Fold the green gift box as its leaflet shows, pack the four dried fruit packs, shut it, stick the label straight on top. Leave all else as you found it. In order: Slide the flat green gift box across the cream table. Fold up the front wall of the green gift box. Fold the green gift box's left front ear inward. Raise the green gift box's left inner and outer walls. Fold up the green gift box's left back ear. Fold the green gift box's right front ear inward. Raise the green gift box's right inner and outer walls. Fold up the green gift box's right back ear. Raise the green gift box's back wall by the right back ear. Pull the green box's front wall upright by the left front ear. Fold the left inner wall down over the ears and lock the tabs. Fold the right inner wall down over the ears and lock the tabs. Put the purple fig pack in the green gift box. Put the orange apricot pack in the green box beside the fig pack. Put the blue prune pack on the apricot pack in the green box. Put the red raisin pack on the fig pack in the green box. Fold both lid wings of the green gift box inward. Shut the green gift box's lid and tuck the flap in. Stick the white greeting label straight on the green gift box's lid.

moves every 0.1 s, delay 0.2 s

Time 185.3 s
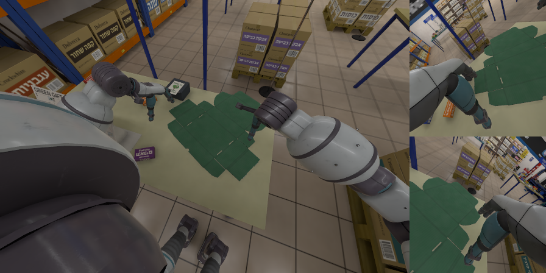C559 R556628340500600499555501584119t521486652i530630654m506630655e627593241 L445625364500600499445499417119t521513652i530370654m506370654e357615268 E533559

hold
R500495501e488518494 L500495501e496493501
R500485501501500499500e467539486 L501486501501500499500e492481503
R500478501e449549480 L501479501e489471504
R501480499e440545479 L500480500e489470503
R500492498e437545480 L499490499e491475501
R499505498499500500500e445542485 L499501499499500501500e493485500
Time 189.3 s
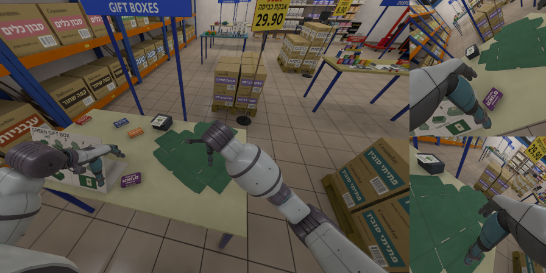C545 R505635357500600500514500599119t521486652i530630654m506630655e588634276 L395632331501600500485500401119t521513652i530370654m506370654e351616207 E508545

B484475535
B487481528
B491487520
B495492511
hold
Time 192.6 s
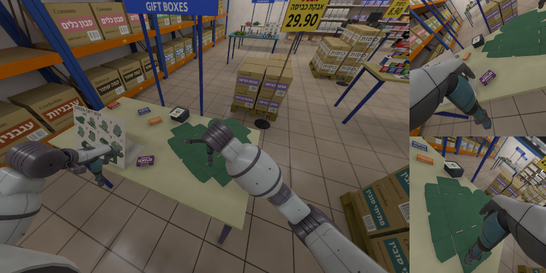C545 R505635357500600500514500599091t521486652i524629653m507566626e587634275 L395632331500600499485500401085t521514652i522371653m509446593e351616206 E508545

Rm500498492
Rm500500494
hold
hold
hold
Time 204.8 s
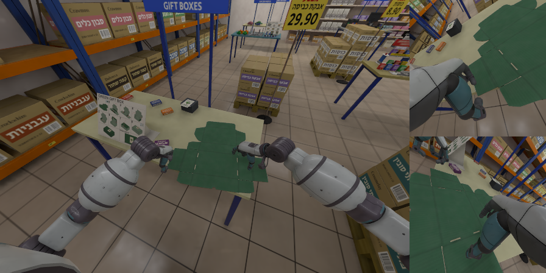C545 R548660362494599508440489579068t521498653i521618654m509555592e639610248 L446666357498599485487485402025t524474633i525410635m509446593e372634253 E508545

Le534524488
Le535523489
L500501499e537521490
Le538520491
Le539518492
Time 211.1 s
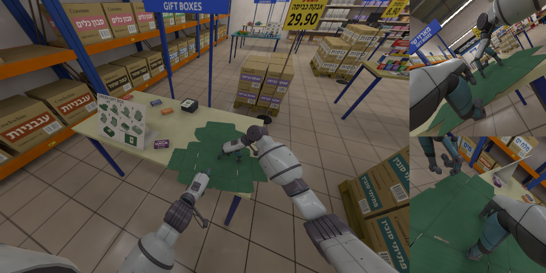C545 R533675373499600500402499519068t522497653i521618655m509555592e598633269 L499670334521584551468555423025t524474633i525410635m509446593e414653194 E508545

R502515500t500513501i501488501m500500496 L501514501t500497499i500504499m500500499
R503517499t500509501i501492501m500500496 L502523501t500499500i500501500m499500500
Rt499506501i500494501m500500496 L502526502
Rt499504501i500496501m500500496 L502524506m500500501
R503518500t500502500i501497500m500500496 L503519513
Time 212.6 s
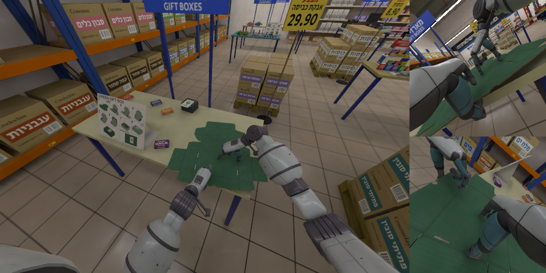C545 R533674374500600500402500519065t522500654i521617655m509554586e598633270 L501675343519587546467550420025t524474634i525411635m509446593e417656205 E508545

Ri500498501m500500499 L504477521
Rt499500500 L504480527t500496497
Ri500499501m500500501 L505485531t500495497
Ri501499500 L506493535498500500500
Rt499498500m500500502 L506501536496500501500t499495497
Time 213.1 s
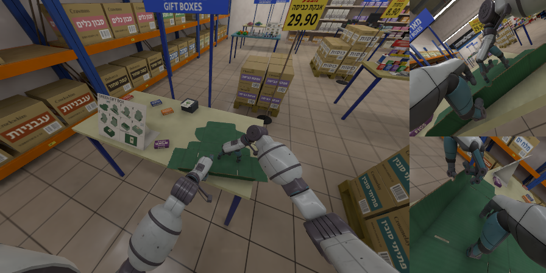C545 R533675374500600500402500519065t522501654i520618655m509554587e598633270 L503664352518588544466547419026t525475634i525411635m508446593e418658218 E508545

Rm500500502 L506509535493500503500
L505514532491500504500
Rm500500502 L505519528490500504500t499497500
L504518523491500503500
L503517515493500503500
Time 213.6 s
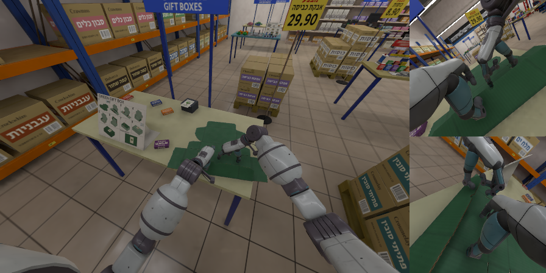C545 R533675374500600501402500519065t522500654i520618654m509554590e598633270 L505666367515592535464538415022t524471631i525411635m508446593e422659237 E508545

L501510506497500501500
Ri503499501 L498498493504500499500t500500502
L496490482509500497500t500500503
L495488473510500496500t500502503e485502460
L495491472508500497500
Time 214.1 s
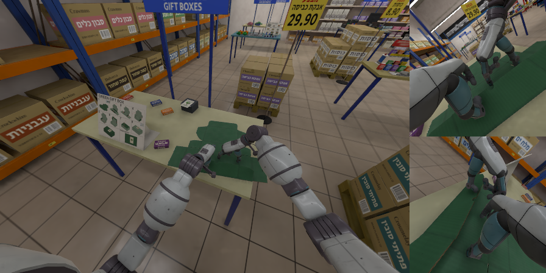C545 R533675374500600501402500520066t522500654i519618654m509554591e598633270 L505667368513594532464535414020t523469631i525411635m508446593e424658243 E508545

L496497476505500498500t501503502
L498501482503500498500
L498503487502500499500
L498504491502500500500
L499504492501500500500
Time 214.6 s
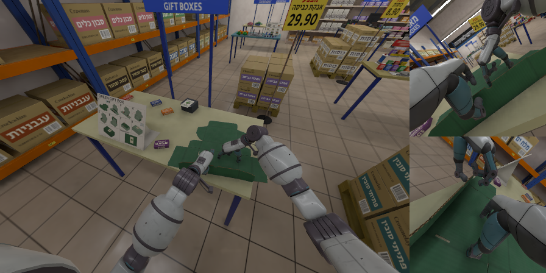C545 R533675374500600501402500520066t521500654i519618654m509554591e598633270 L504662357518589542466546418024t524472634i525411635m508446593e419659227 E508545

L491504492499501500500
L474503491496503502500t500500499
R502517498 L457504494494505503500
Rt500499500 L448505500494506503500
L444508505494507503500
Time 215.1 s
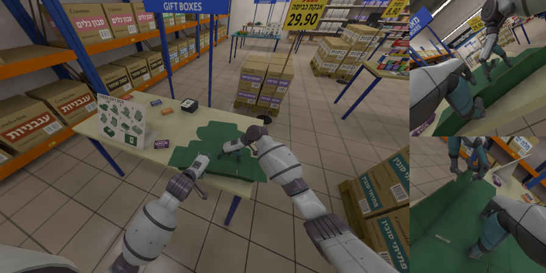C545 R533675374501600501402500520066t522500654i519618654m509554591e597633270 L496663351518590541463544418024t524473634i525411635m508446593e412657222 E508545

Rm500500499 L443508507494507503500
Ri502498501 L454506506494506502500
L475504504
Rt499501500m500500499
Rt499504500i502496500m500500498
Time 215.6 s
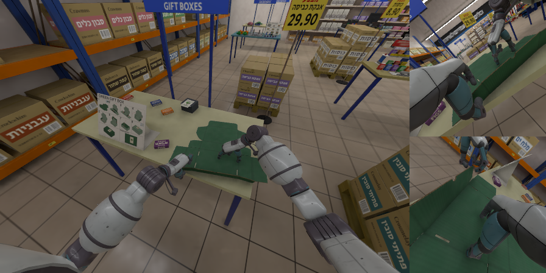C545 R534675374500600501402500520066t522499654i519618655m509554590e598633270 L471666352518594530453535419024t524473633i525411635m509446593e379642228 E508545

Rt500507501i503492501m500500496 L501501502
Rt500506501i503492501m500500496
Rt500504501i503494502m500500496
Rt500503500i503496501m500500497 L500502502
Rt499502500i502497501 L501503502
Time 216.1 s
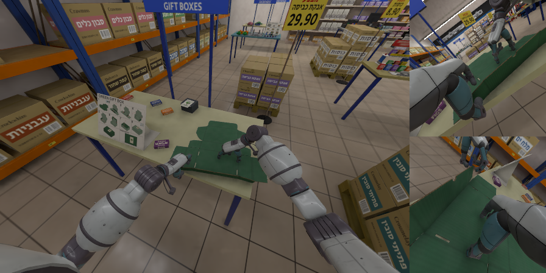C545 R533675374500600501402500520066t522500654i519618654m509554586e598633270 L471666352518594530453534419024t524473633i525411635m509446593e376641229 E508545

Rt500501500m500500501
Ri502498501m500500503 L501503501
Rt499500500m500500504
Rm500500503
Ri502499500m500500503 L502501502
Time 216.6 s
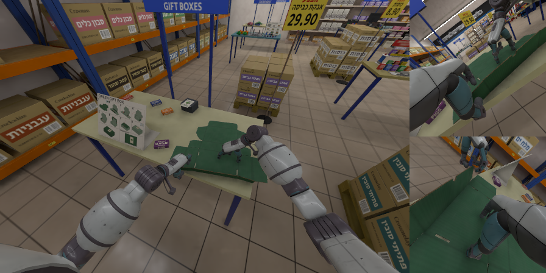C545 R533675374500600501402500520066t522500653i519618654m509554586e598633270 L471667352518594530453534419024t524473633i525411635m509446593e376641229 E508545

R503519498t500499500 L516500501501499499500
R503521498m500500502 L532499499503497498500
Rm500500502 L544499498505496498500
L547499498505496498500
L546499500505496498500
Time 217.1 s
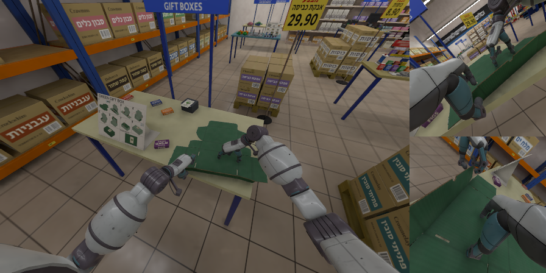C545 R534675374500600501402500520067t522499653i519618654m509554590e598633270 L479666351519593533455538419024t524473633i525411635m509446593e383645228 E508545

L545499501505497497500
L538497511504497498500
L531496523503498499500
R503521498 L520497533
Rm500500501 L512501535499500500500
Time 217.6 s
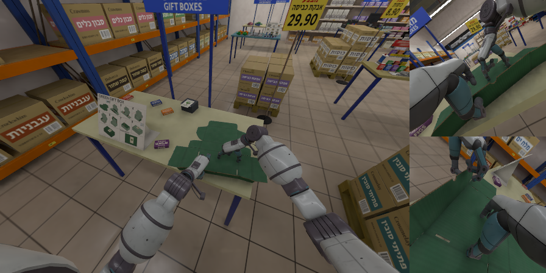C545 R534675375501600501402500520066t522500653i519619654m509554591e598633270 L500664353520589541462546420024t524473634i525411635m509446593e409656223 E508545

L507506535495500501500t500499499
L507510533492500503500
L507516529491500504500
L506519525491500504500t499499500
L504519519491500504500
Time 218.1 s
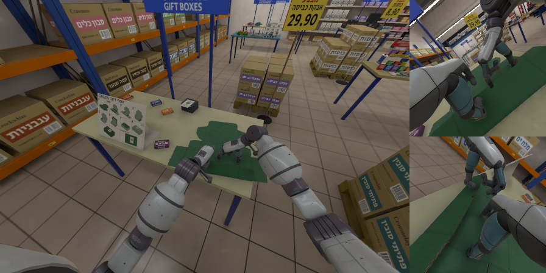C545 R534675374501600501402500520066t522500653i519619654m509554592e598633270 L505666368517592536461540417024t525473633i525411635m509446593e418658240 E508545

L504518516491500504500t499499501
L503519513493500503500
L502518511495500502500
Lt500501504
L501515507t500502506
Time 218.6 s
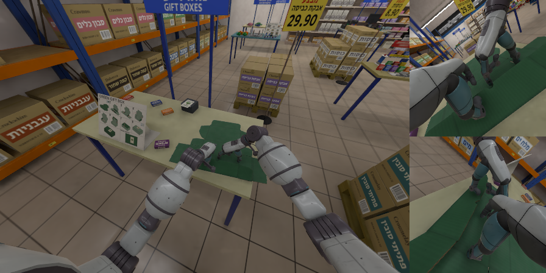C545 R534675375501600501402500520069t519498653i518620653m509554592e598633271 L506671375511597523459526412022t524470629i525411635m509446593e422656254 E508545

Lt500503507
hold
Lt500504507
L500511506502502499500t500504508
L499502504506506497500t501505508
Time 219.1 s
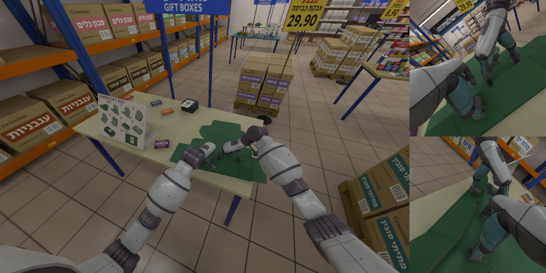C545 R534675375501600502402500520069t519498653i518620653m509554592e598633271 L506671375510597522459524412021t524470630i525411635m509446593e423656255 E508545

L497495498510507495500
L495492490512504494500t500505506
R502519498 L493491481511502494500
R502516498 L493491476510501495500t499503501
R501515498 L493494476507500496500
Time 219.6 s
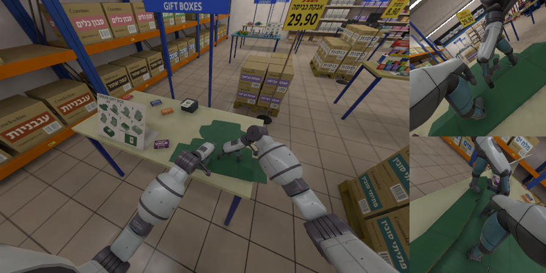C545 R534675374500600501402500519069t520497653i519620654m509554592e598633269 L505666371518593533455537419025t525474637i525411635m509446593e416656249 E508545

L493499478505500497500t500500499
L494502481t500499498
L495505484t500497497
L497506487t499497497
L498506490t500498497
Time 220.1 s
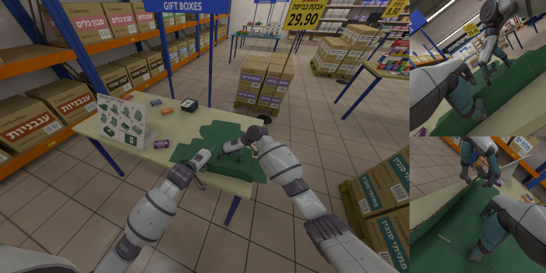C545 R533675374500600501402500519069t520497653i519619654m509554592e598633269 L502663360523588541457547423027t524475637i525411635m509446593e410656233 E508545

L498506492t500499498
L498506493
L490506494499501501500
L474505496496502502500
L457505500494504503500e445478513
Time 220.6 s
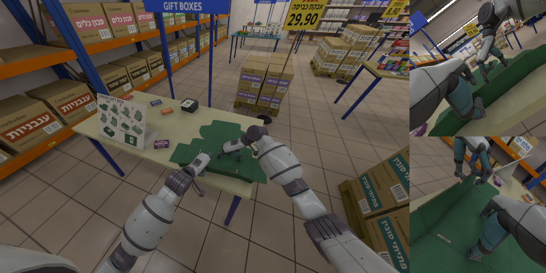C545 R533675374500600501402500519070t520497653i519619654m509554592e598633269 L501665355523588541457547423024t524473633i525411635m509446593e408656227 E508545

L449507506494505503500e434470519
L446510511494505503500
L446511512494505503500
L455510510495505503500
L475507506
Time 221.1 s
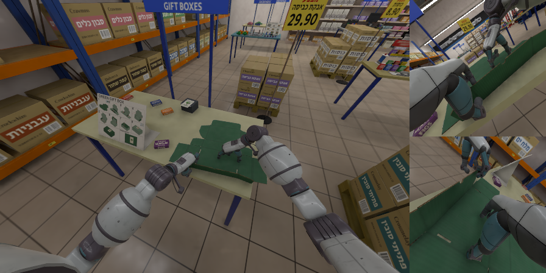C545 R534675374500600501402500519070t520497653i519619654m509554592e598633269 L479668356521592532449538423024t524473633i525411635m509446593e384645232 E508545

L493505503
hold
hold
hold
L501503512499505500500
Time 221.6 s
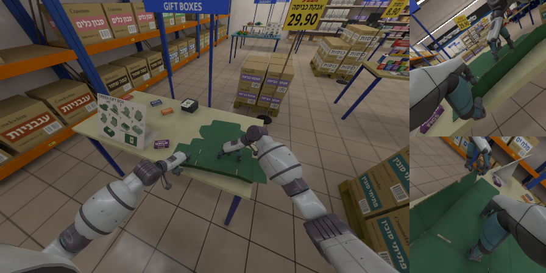C545 R533675374500600501402500519070t520497653i519619654m509554592e598633270 L469669357520594529446535424024t524473633i525411635m509446592e370636237 E508545

L502502522499510500500m500500502
L502500527499515500500
L505498522499519499500
L508494520500521499500m500500499
L511494519500521499500
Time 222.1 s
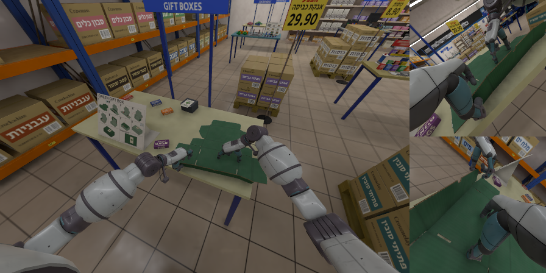C545 R533675374500600501402500519070t520497653i519619654m509554592e598633269 L470669364523594525435534432024t524473633i525411635m509446594e364629248 E508545

L516493520500521498500t500499500e501477546
L521492520500521498500e513491541
L528492517500522498500
L532494512500522499500
L534496505500522499500
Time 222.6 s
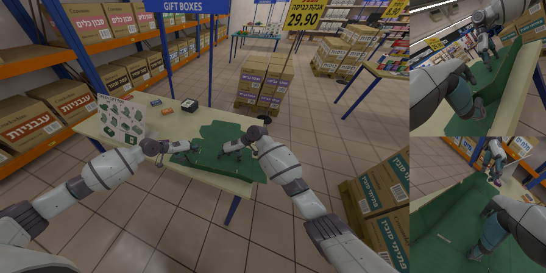C545 R533675374500600501402500519070t520497653i519619654m509554592e598633270 L476665373532593516416536459024t524473633i525411635m509446593e360614272 E508545

L534497499500521499500
L534500492499521499500
L532502487499521500500
L528504482499520500500
L524505479500520500500t500499500
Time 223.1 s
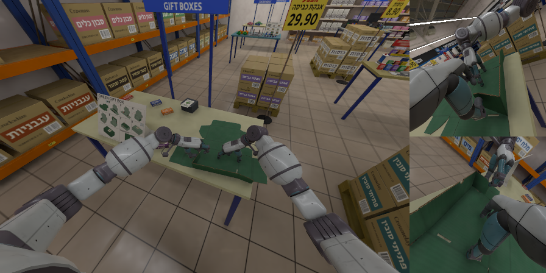C545 R533675374500600501402500519070t520496653i519619654m509554592e598633269 L493663372538593503408538493024t524473633i525411635m509446593e374618287 E508545

L518507476500519500500
L513507476499517501500
L508507478499512501500t500499500
L504506485499508500500
L498501502499502500500
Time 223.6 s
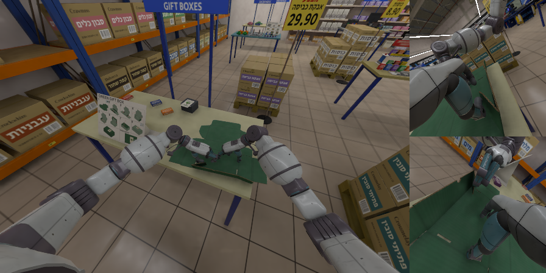C545 R533675374500600501402500519070t520496653i519619654m509554592e598633270 L502665359537593491410538523023t524472633i525411635m509446593e384621293 E508545

L494497519499499500500
L487494530e501490512
L480495531
L475495525500499501500t500501500
L475495517
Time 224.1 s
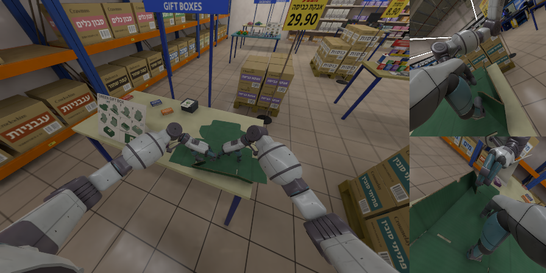C545 R533675374500600501402500519070t520497653i519619654m509554592e598633269 L499664364537593490411538525022t524471633i525411635m509446593e386620296 E508545

L478494509
L482491506
L485482506500499500500
L484475508501498501500
L475485513502496503500
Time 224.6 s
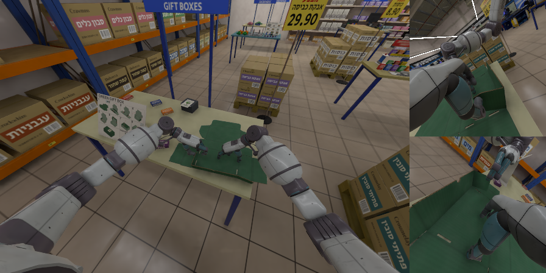C545 R533675374500600501402500519070t520497653i519619654m509554592e598633270 L488659370536593491410537524023t524472633i525411635m509446593e382616297 E508545

L464502518503495505500e481487495
L456514522504494505500e480489492
L455515523505493505500e481490491
L455516522504493505500e484492491
L456517522504493505500e486492492
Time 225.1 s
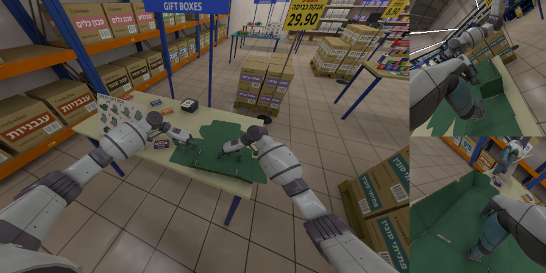C545 R533675374500600501402500519070t520496653i519619654m509554592e598633269 L472657378531595498407531519023t524472633i525411635m509446593e374610296 E508545

L460524520504494506500
L465530517504495508500
L475536512503497509500
L484538508502498508500
L493533504501499506500
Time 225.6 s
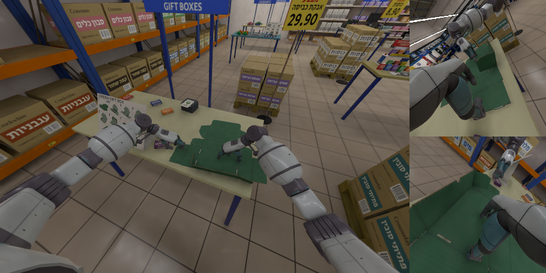C545 R533675374500600501402500519070t520496653i519619654m509554592e598633270 L451668388521598508403520511023t524472633i525411635m509446593e368607292 E508545

L498525502500500504500
L500517502
L502515501
L502510501
hold
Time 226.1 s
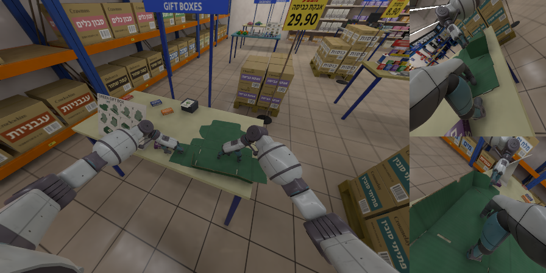C545 R533675374500600501402500519070t520497653i519619654m509554592e598633270 L447680389514599509401513510023t524472632i525411635m509446593e371610293 E508545

hold
L503506498t500501502
L504505496
L507504496t501502502
L510504497t502502503
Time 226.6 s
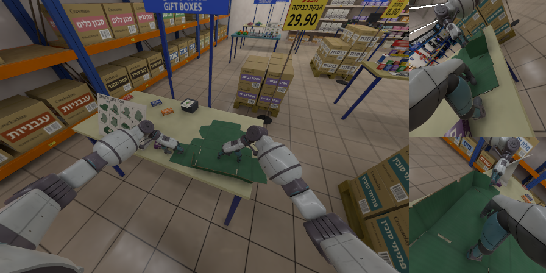C545 R533675374500600501402500519070t520497653i519619654m509554592e598633270 L447680389512599509401511510023t523472632i525411635m509446593e371610293 E508545

L512504497
L511504497t502501502e500501500
L508503498
L506502499
L505500500t503498500
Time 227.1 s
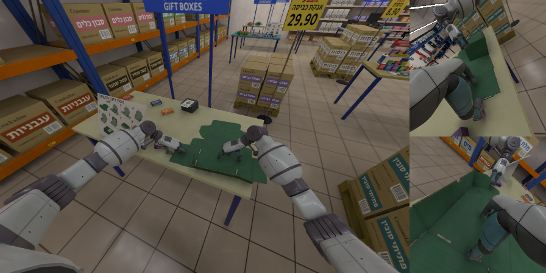C545 R533675374500600501402500519070t520496653i519619654m509554592e598633270 L451680387512599509401511510026t523474635i525411635m509446593e370610292 E508545

L505497500t503497499
L505495500500499499500t503496498
L505493500t502494498
L505493499500500498500t502493497
L506492499499500497500
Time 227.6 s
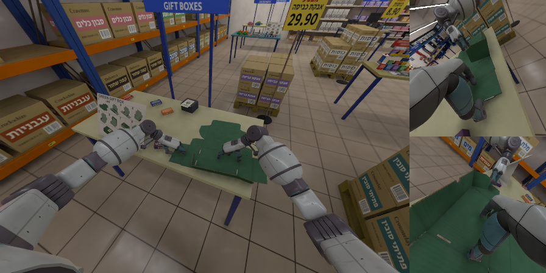C545 R534675374500600501402500519070t520496653i519619654m509554592e598633269 L452678387513599509401512510028t525477635i525411635m509446593e370609292 E508545

L507491499499500496500t501492496
L508491499499500495500t501491496
L509490498499501494500
L511490498499501493500t500491497
L513490498499501492500t500491497
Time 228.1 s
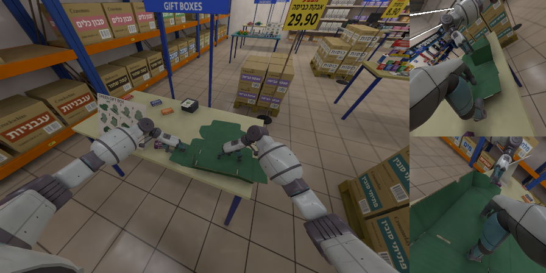C545 R534675374500600501402499519071t520495653i520618654m509554592e598633269 L452673387518598509402517510026t525475633i525411635m509446593e369609291 E508545

L515491497498500492500
L518491496499500492500t500492498
L518493497499500494500t500493499
L509501499
L497509503499500500500
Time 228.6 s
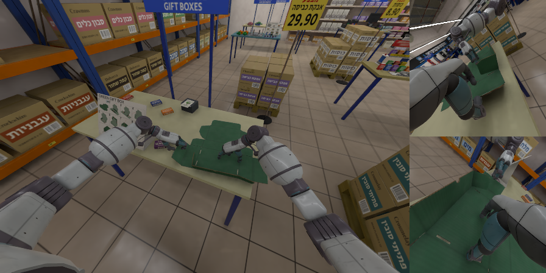C545 R534675374499600501402499519071t520494652i520618654m509554592e598633269 L457665385529595508405528511021t524470629i525411635m509446593e369610290 E508545

L488515505500500501500t501498503
L486518506500500501500t501500504
L482521507t500502505e500501499
L479521508500500499500t500502504e501501500
L484515506t499503502
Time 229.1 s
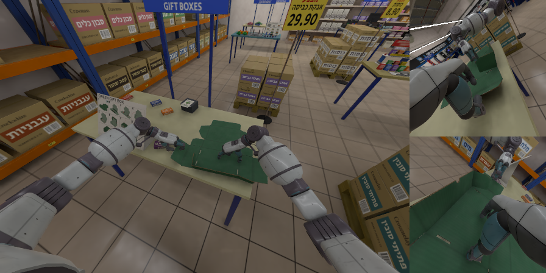C545 R534675374499600501402499519071t520495652i520618654m509554592e598633269 L453669386529595507405528511019t525468632i525411635m509446593e369611290 E508545

L492507503500500499500t499503500
Lt499503499
Lt500502499
hold
hold
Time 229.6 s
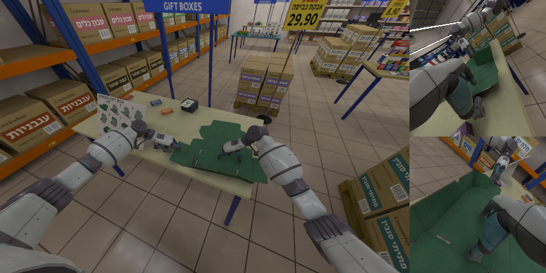C545 R534675374499600501402499519071t520495653i520618654m509554592e598633269 L447673388530595508405529512023t524472634i525411635m509446593e369611290 E508545

L505510500
L510517498499499501500
L516516496
L518507497
L518501497
L516498497
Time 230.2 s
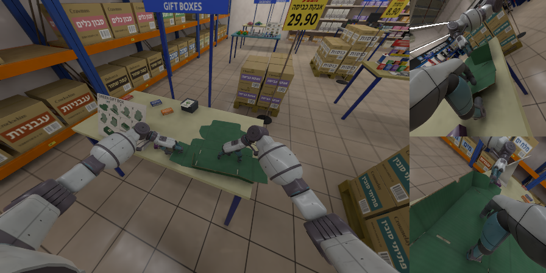C545 R534675374499600501402499519071t520495652i520618654m509554592e598633269 L451678386529595507405529510023t524472633i525411635m509446593e371613289 E508545

L512492498500499501500
L511485499500499502500
L512471498500500498500e493491501
L516459497500501492500e493493500
L523453495499502489500e496496500
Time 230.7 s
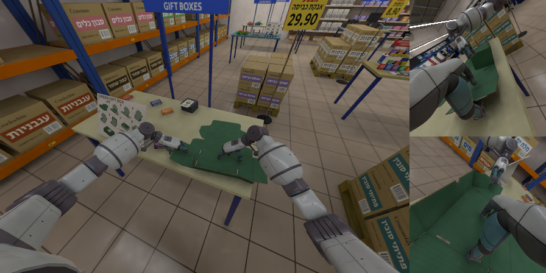C545 R534675374499600501402499519071t520495652i520618654m509554592e598633269 L458674385528596508404527510024t524472633i525411635m509446593e371613289 E508545

L530456492499502489500
L538459492499501491500
L543467490499501494500
L549476489
L553485488e515505511
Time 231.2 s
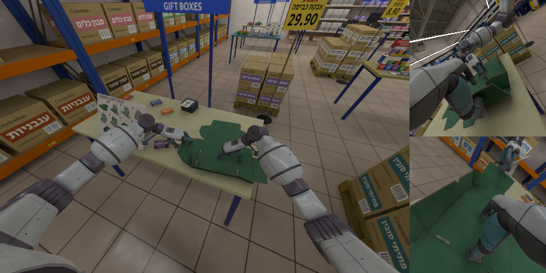C545 R534675374499600501402499519071t520495652i520618654m509554592e598633269 L471652381542591507409541511024t524473634i525411635m509446593e370612290 E508545

L553495489e517506511
L549504490500499501500e519507511
L541517491500499503500t499499499
L533525494500499504500
L521528497500499504500
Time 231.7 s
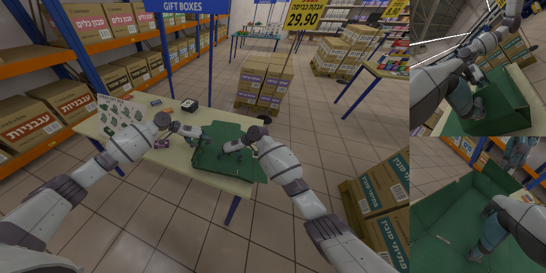C545 R533675374499600501402499519071t520495652i520618654m509554592e598633269 L496645375543590506410542511024t524473633i525411635m509446593e378614295 E508545

L511522500500500504500
L496505503500500501500
L483488506500500497500t500501501
L467481510500500495500
L456483512500501495500t500502502
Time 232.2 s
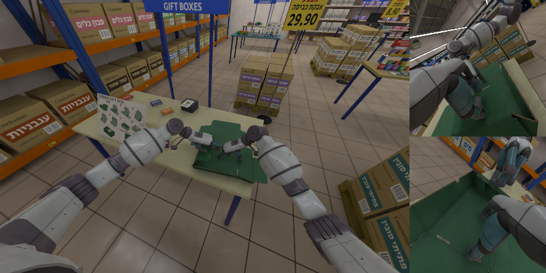C545 R533675374499600501402499519071t520495652i520618654m509554592e598633269 L505654372537593506408536511022t524471632i525411635m509446593e383617297 E508545

L450491514t501502501e477489490
L448501515t501502501e478489490
L448512515499500500500e482491491
L453516514499500501500
L470497512499500502500t500499500
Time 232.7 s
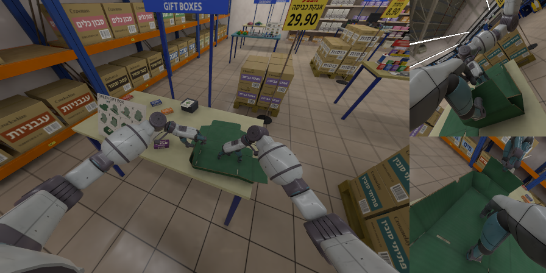C545 R534675374499600501402499519071t520495652i520618654m509554592e598633269 L485647378543590507410542512024t524473633i525411635m509446593e373613292 E508545

L489476512499501503500
L502472526498503506500
L507486542497506509500
L509500553497508511500
L509507556497508511500e551478556
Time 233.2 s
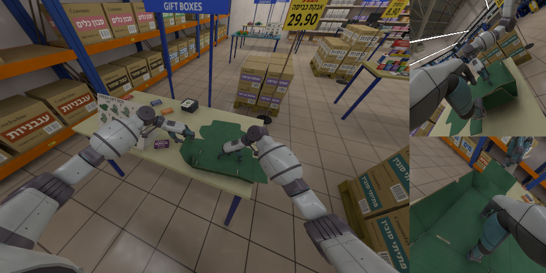C545 R534675374499600501402499519071t520495652i520618654m509554592e598633270 L472643385539592505409538513024t524473634i525411635m509446593e371608295 E508545

L508513554497507512500e554475553
L508519551498506512500e557475548
L507531542499504511500
L505542532501502509500
L503551520502500508500
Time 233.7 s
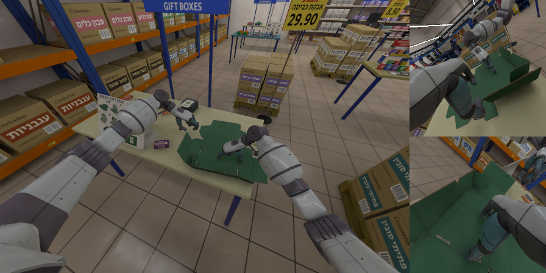C545 R534675374499600501402499519071t520495652i520618654m509554592e598633269 L475646410523597496406523523024t524472634i525411635m509446593e397598321 E508545

L503553511502499506500
L502551502501499504500
L502547497501500503500
L501537497
L502526499
